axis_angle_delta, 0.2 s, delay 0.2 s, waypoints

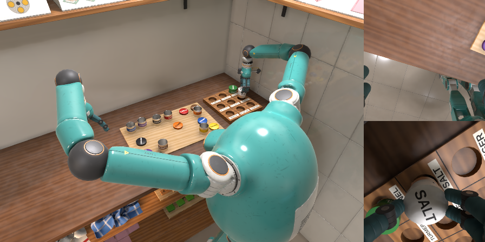R 400 -591 95, 0 1 -100, -71 70 0, 45, tips 0 -31 145, 12 31 146, -12 32 146. L 459 368 312, 0 0 -100, 0 -100 0, 126, tips 0 75 145, 12 -74 147, -12 -74 147. Base. Camera -243 616 938, 53 -55 -64, -73 -69 -1

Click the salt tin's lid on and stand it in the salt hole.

right position: 0.0 0.0 -1.7; rotation: -0.36 -0.13 0.92 0.7; gripper: 3.1; thumb: 0.0 2.3 -0.7; index: 0.0 -1.7 -0.4; middle: 0.0 -1.9 -0.5
left position: 0.0 0.0 -0.1
base: 0.0 0.0 0.0
